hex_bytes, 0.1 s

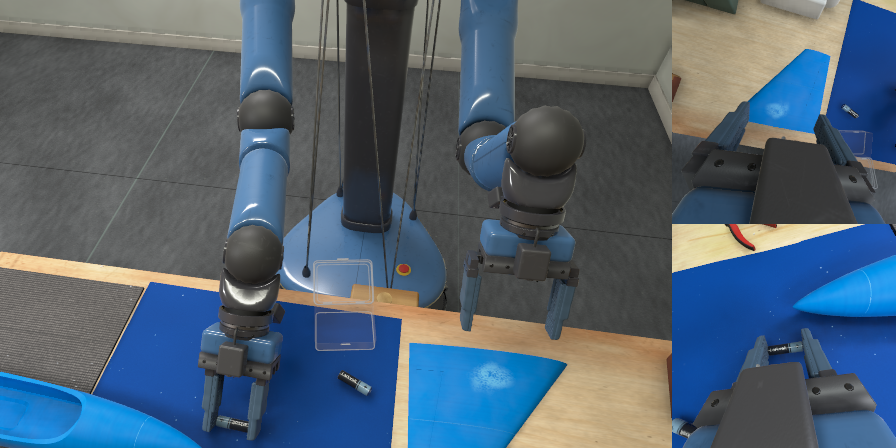R -134 680 261, -13 71 -70, -98 0 19, 49. L 215 556 338, -5 88 -46, -99 0 11, 94. Camera 702, 0 74 67, 100 0 0

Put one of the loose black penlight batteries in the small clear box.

8047E37B88087F17F4A0A800800800800800800000
